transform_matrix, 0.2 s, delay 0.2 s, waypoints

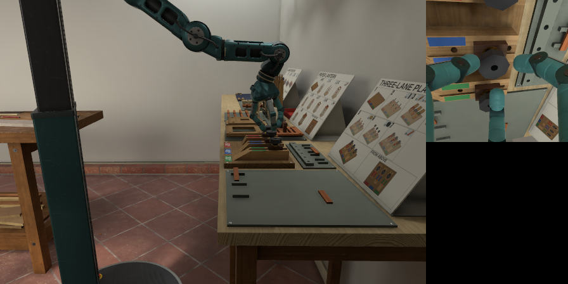R 547 -218 103, 15 -19 -97, 61 -75 24, 42, tips 0 -30 152, 25 14 152, -25 14 152. Base. Camera -27 -1055 321, 38 89 -26, 92 -39 -1
matrix: 0.776 0.612 0.152 0.547 0.631 -0.752 -0.191 -0.218 -0.002 0.244 -0.970 0.103; gripper: 0.042; thumb: 0.000 -0.030 0.152; index: 0.025 0.014 0.152; middle: -0.025 0.014 0.152
base: 0.000 0.000 0.000

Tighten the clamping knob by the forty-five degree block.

matrix: 0.776 0.612 0.153 0.547 0.631 -0.752 -0.191 -0.218 -0.002 0.245 -0.970 0.085; gripper: 0.028; thumb: 0.000 -0.021 0.149; index: 0.014 0.007 0.148; middle: -0.014 0.007 0.148
